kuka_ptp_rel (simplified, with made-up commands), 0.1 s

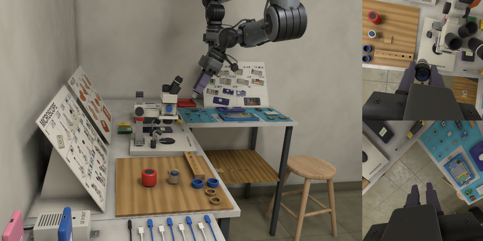R joints 27 61 -60 115 -74 -36 132, 300 -298 335, 0 0 -100, 0 -100 0, 17. L joints -14 4 -62 96 84 -53 6, 254 61 267, 40 20 -89, 45 -89 0, 31. Torso joints 768. Base. Camera -65 1187 515, 30 -90 -31, -94 -33 5

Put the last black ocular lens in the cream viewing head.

R: PTP_REL {A1 0.04, A2 -0.04, A3 0.01, A4 0.03, A5 -0.07, A6 0.01, A7 0.07}
L: PTP_REL {A1 -0.17, A2 -4.36, A3 3.01, A4 -1.37, A5 -0.20, A6 3.29, A7 -4.12}
L: GRIP(0.0)
